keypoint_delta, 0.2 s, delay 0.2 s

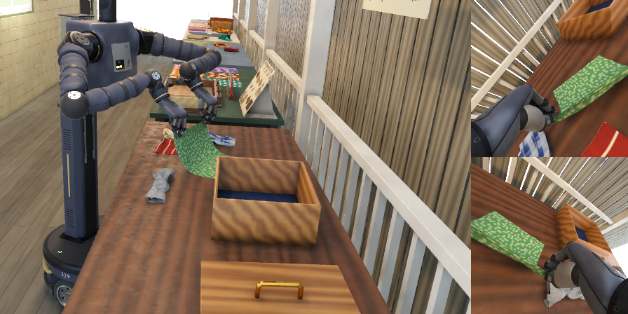R -179 544 1756, 0 100 0, 92 0 -39, 0, tips 15 42 125, 24 50 126, 9 51 127, -10 43 56, -22 42 51. L -81 544 1980, 1 100 0, -92 0 39, 0, tips 13 -42 124, 24 -47 125, 4 -49 127, -10 -43 56, -22 -42 51. Base. Camera 686, 3 33 94, 100 -8 0

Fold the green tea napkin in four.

R501501499499501499499501499t501518493i497491496m497489494r500500500l500500500 L501501500500500500500500500t504482492i497509496m501510494r500500500l500500500 B500500500
